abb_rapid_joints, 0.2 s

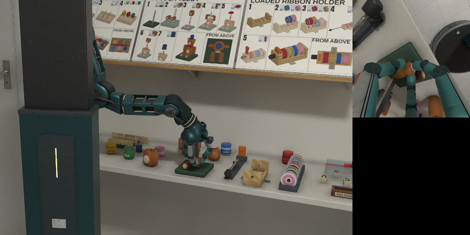R joints 98 10 82 25 -51 157, 83 -444 59, 18 -9 -98, -15 98 -12, 19, tips 0 -22 152, 10 6 152, -18 10 152. Torso joints 758. Base. Camera -1573 -461 641, 97 6 -24, 6 -100 2
MoveAbsJ [98.0,10.1,82.1,25.4,-50.8,157.2], vmax, fine, tool0;
g_MoveTo 19.3;
Set_thumb [0.0,-21.6,151.7];
Set_index [10.0,5.8,152.4];
Set_middle [-17.9,10.4,152.1];
Set_torso [758.2];
Set_base [0.0,0.0,0.0];

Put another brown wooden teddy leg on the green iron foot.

MoveAbsJ [98.2,10.0,80.8,26.2,-49.6,156.3], vmax, fine, tool0;
g_MoveTo 4.6;
Set_thumb [0.0,-15.2,149.4];
Set_index [5.5,3.3,149.4];
Set_middle [-10.0,7.9,148.6];
